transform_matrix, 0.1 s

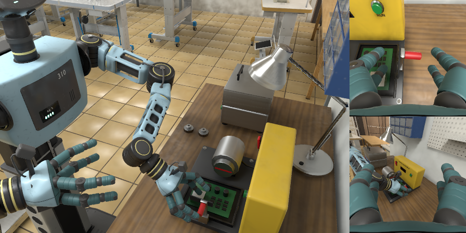R 434 -214 395, 63 77 -7, 77 -62 13, 112, tips 19 -66 131, 19 66 131, -19 66 131, -19 -66 131. L 581 -35 136, 80 1 -60, 0 -100 -1, 79, tips 19 48 131, 19 -48 131, -19 -47 131, -19 48 131. Camera 718 -492 796, -32 73 -60, 92 39 -1
right matrix: -0.058 0.774 0.631 0.434 0.138 -0.619 0.773 -0.214 0.989 0.132 -0.071 0.395; gripper: 0.112; thumb: 0.019 -0.066 0.131; index: 0.019 0.066 0.131; middle: -0.019 0.066 0.131; ring: -0.019 -0.066 0.131
left matrix: 0.604 0.005 0.797 0.581 -0.005 -1.000 0.010 -0.035 0.797 -0.010 -0.604 0.136; gripper: 0.079; thumb: 0.019 0.048 0.131; index: 0.019 -0.048 0.131; middle: -0.019 -0.047 0.131; ring: -0.019 0.048 0.131

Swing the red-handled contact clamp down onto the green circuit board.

right matrix: -0.060 0.774 0.630 0.433 0.139 -0.619 0.773 -0.213 0.988 0.134 -0.071 0.395
left matrix: 0.576 0.001 0.818 0.606 0.000 -1.000 0.002 -0.027 0.818 -0.001 -0.576 0.137; gripper: 0.080; middle: -0.019 -0.048 0.131
